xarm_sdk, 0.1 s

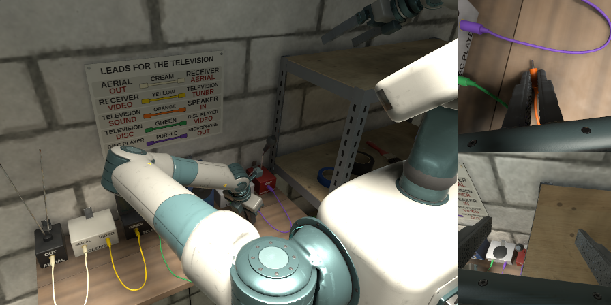R 551 -331 621, 79 14 -59, 7 -99 -14, 128. L 567 -75 21, 14 -37 -92, -93 -36 0, 10. Base. Camera -127 425 817, 74 -43 -52, -48 -87 3
right.set_servo_cartesian([551.4, -330.7, 620.9, -166.5, -52.6, -6.5])
right.set_gripper_position(850)
left.set_servo_cartesian([567.1, -75.0, 20.9, -180.0, -23.5, -68.8])
left.set_gripper_position(68)
base.move(0.0, 0.0, 0.0)

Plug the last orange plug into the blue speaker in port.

right.set_servo_cartesian([551.1, -330.8, 621.0, -166.6, -52.6, -6.4])
left.set_servo_cartesian([568.0, -75.0, 58.9, -180.0, -23.4, -68.3])
left.set_gripper_position(0)
base.move(-0.2, 0.0, 0.0)
